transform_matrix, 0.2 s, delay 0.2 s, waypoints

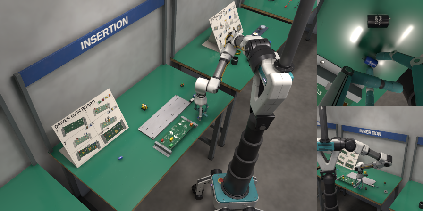R 248 -313 17, -4 1 -100, -82 58 4, 49, tips 0 53 154, 17 10 200, -17 9 200. Base. Camera 578 1031 1513, -3 -70 -71, -100 4 0
matrix: -0.576 -0.816 -0.038 0.248 -0.817 0.576 0.012 -0.313 0.013 0.038 -0.999 0.017; gripper: 0.049; thumb: 0.000 0.053 0.154; index: 0.017 0.010 0.200; middle: -0.017 0.009 0.200
base: 0.000 0.000 0.000

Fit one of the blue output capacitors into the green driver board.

matrix: -0.586 -0.746 0.315 0.247 -0.810 0.541 -0.226 -0.311 -0.002 -0.388 -0.922 0.020; gripper: 0.048
base: 0.000 0.001 0.000
